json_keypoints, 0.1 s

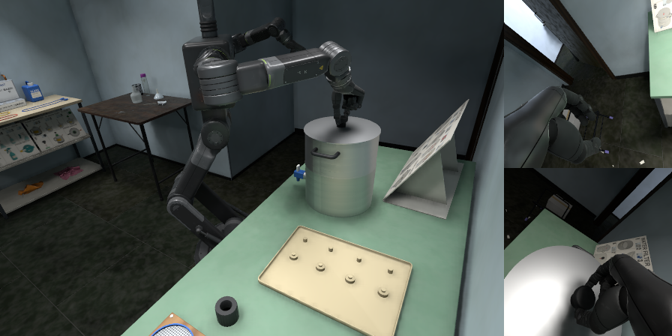R 413 -364 306, -1 0 -100, 69 73 -1, 20, tips 14 22 124, 15 70 125, 7 45 63, -10 42 56, -22 41 51. L 384 331 340, 0 0 -100, -100 0 0, 26, tips 15 -26 124, 24 -67 125, 6 -67 125, -10 -41 66, -21 -39 60. Base. Camera 143 -1261 641, -3 88 -48, 100 -2 -8
{"right": {"points": [414.5, -364.2, 426.0, 399.5, -378.8, 306.1, 426.9, -350.0, 305.8], "thumb": [14.4, 22.4, 124.3], "index": [14.6, 69.7, 125.3], "middle": [6.7, 44.6, 63.3], "ring": [-10.3, 42.1, 56.0], "little": [-21.8, 41.3, 51.1]}, "left": {"points": [383.8, 331.1, 459.8, 360.8, 330.6, 339.8, 406.7, 330.7, 339.8], "thumb": [14.6, -26.3, 124.4], "index": [23.7, -67.2, 125.2], "middle": [6.5, -67.2, 125.3], "ring": [-9.6, -40.7, 65.8], "little": [-20.9, -38.9, 59.8]}, "base": [0.0, 0.0, 0.000]}

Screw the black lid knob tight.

{"right": {"points": [413.1, -364.8, 425.5, 401.6, -369.3, 305.5, 424.2, -359.7, 305.5], "thumb": [16.4, 35.3, 121.9], "index": [16.9, 56.3, 122.4], "middle": [6.7, 45.2, 62.6], "ring": [-10.3, 43.6, 55.3], "little": [-21.6, 42.0, 51.3]}, "left": {"points": [383.8, 331.0, 459.9, 360.8, 330.5, 339.9, 406.6, 330.7, 339.9], "thumb": [14.7, -26.1, 124.4], "index": [24.1, -68.0, 124.9], "middle": [6.5, -67.3, 125.3], "ring": [-9.7, -40.8, 65.8], "little": [-21.1, -39.3, 59.4]}, "base": [0.1, 0.1, 0.000]}
